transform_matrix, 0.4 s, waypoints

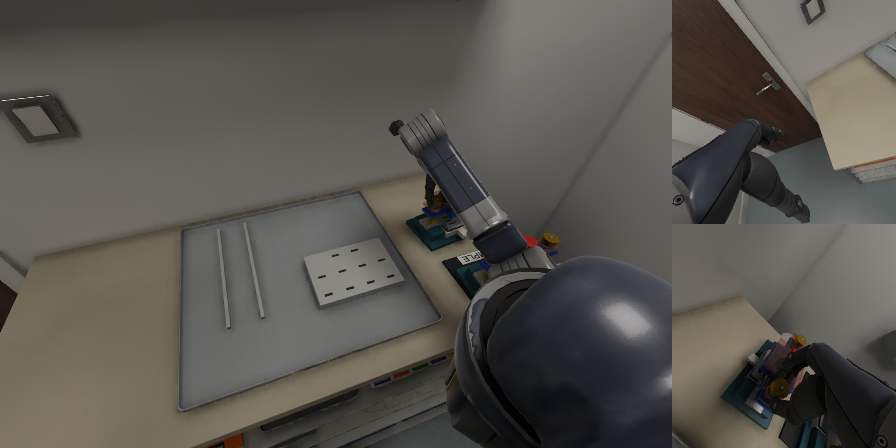R 439 -577 126, 0 0 -100, -7 -100 1, 26, tips 16 26 125, 24 66 125, 7 67 125, -10 41 58, -22 41 52. L 368 451 346, 0 0 -100, -100 0 0, 96, tips 15 12 123, 21 -106 124, 4 -106 125, -13 -107 122, -28 -104 102. Base. Head -34 44. Camera 102 -46 600, 59 -41 -70, -57 -83 0
right matrix: 0.998 -0.066 -0.005 0.439 -0.066 -0.998 -0.005 -0.577 -0.004 0.005 -1.000 0.126; gripper: 0.026; thumb: 0.016 0.026 0.125; index: 0.024 0.066 0.125; middle: 0.007 0.067 0.125; ring: -0.010 0.041 0.058; little: -0.022 0.041 0.052
left matrix: 0.000 -1.000 -0.003 0.368 -1.000 0.000 -0.001 0.451 0.001 0.003 -1.000 0.346; gripper: 0.096; thumb: 0.015 0.012 0.123; index: 0.021 -0.106 0.124; middle: 0.004 -0.106 0.125; ring: -0.013 -0.107 0.122; little: -0.028 -0.104 0.102
base: 0.000 0.000 0.000
head: -0.600 0.768

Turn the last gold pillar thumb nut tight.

right matrix: 0.681 0.732 -0.003 0.438 0.732 -0.681 0.000 -0.578 -0.002 -0.002 -1.000 0.126; gripper: 0.031; thumb: 0.015 0.025 0.125; index: 0.024 0.069 0.125; middle: 0.007 0.070 0.125; little: -0.022 0.041 0.053
left matrix: 0.000 -1.000 -0.002 0.368 -1.000 0.000 -0.001 0.450 0.001 0.002 -1.000 0.346
